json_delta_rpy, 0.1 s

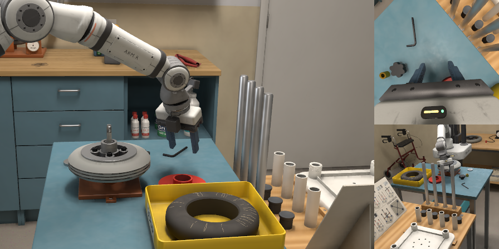R 746 312 74, 21 28 -94, 80 -60 0, 58. Base. Camera 511 -932 534, 18 94 -30, 98 -18 4

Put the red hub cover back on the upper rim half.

{"arm": {"position": {"x": -5.4, "y": -25.0, "z": -0.4}, "rotation": {"roll": -3.4, "pitch": 2.5, "yaw": -0.1}, "grip": 0.59}}
